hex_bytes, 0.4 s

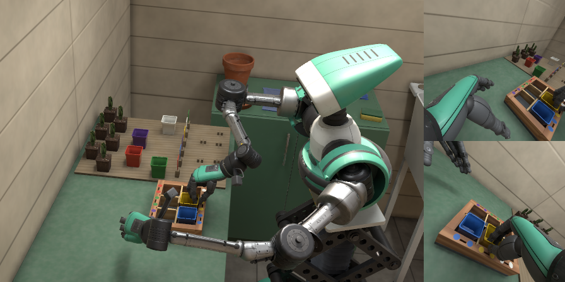R 32 1028 1323, -18 98 2, -97 -18 13, 0, tips 15 38 124, 24 51 125, 6 52 126, -10 42 56, -22 42 51. L -96 982 1133, 28 72 64, 91 0 -41, 96, tips 15 12 123, 21 -106 124, 4 -106 125, -13 -107 122, -28 -104 102. Base. Camera 1964, 4 52 85, 100 -7 0

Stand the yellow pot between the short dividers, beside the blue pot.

7FC7FE8327FE7FC81EFE77FF7DA81780A81B8058008008008068137F8800800800800800800800800800000800800800800800800800800800800800800800800800800800800
